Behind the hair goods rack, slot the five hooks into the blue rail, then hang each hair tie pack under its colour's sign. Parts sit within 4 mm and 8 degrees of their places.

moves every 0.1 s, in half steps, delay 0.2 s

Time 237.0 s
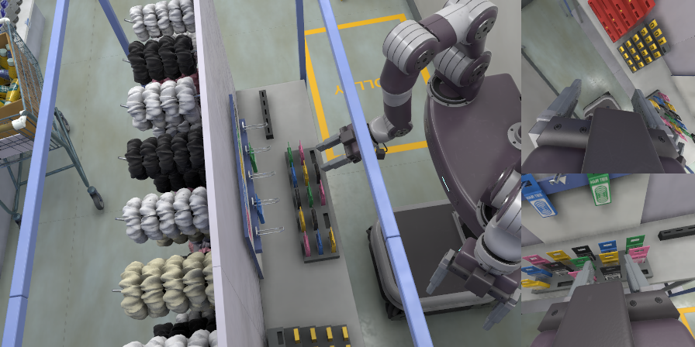C559 R509783425414550489488500599057e557685429 L564717303476592469421500561094e619647373

hold
R496514501
R490528500
R486536499
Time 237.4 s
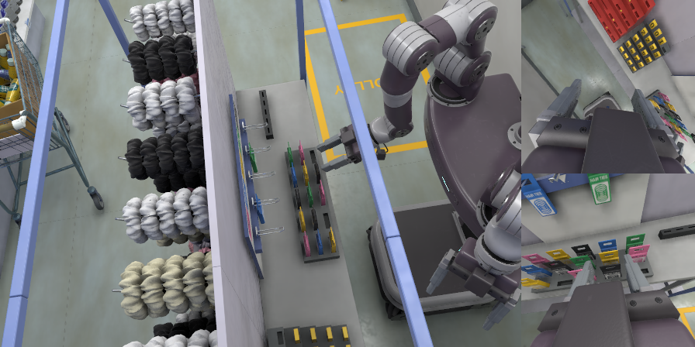C559 R509784425414550489488500599057e556687429 L564717303476592469421500561094e619647373

R486538499
R490530500
R494518501498500500486
R500508500
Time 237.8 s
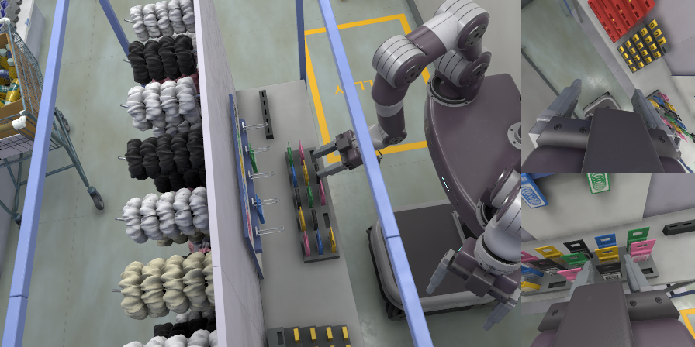C559 R506792425414550489488500599057e551695428 L564717303476592469421500561094e619647373

R504502501
hold
R504498501
hold
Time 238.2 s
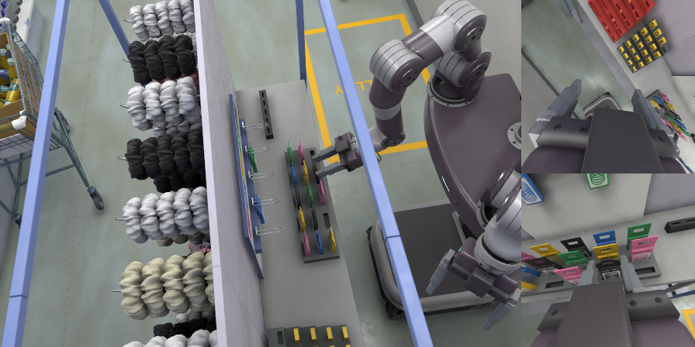C559 R506793425414550489488501599043e551696428 L564717303476592469421500561094e619647373

R504496501
R502484502
R502466502
R502440500
